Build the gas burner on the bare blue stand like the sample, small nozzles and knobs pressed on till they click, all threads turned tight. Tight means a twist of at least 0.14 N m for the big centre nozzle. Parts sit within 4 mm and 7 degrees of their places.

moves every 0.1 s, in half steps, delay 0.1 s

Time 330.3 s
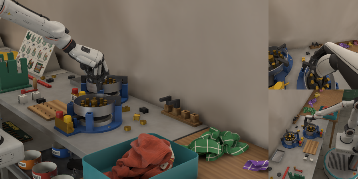C518 R452630695510595530599493489008t521551676i534579679m509581677r486561580l469559572e351530603

hold
R502502499504502502500
R503508498506504505500
R502518496507506507500
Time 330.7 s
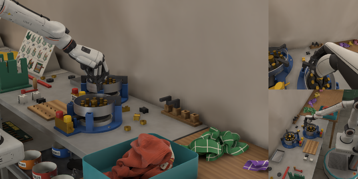C518 R453631695508594532599496487008t521551676i534579679m509581677r486561580l469559572e351530604

R502526496509506509500
R500530497
R500530497
R499528498502500499500
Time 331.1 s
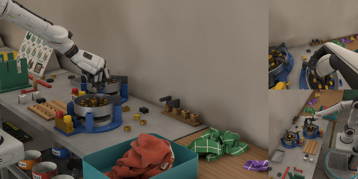C518 R453637695505594535599500485008t521551676i534579679m509581677r486561580l469559572e353530606

R499526498
R499524498
R499522498
R499514498
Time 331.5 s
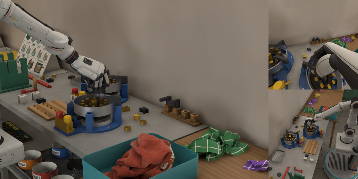C518 R453643695506593535599500485008t521551676i534579679m509581677r486561580l469559572e355531608

hold
R499498498
hold
R499500498t505524492i497487495m499490496
Rt502509497i499495498m500496498
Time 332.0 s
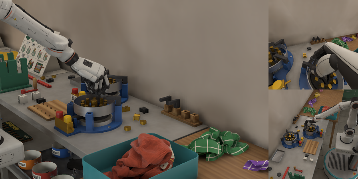C518 R453644695506593535599500485008t521551676i535579679m509581677r486561580l469559572e356531609

Rt500499500i500501500m500501500
Rt500499500
Rt500499500i500501500m500502500
Rt500498500i500502500m500502500
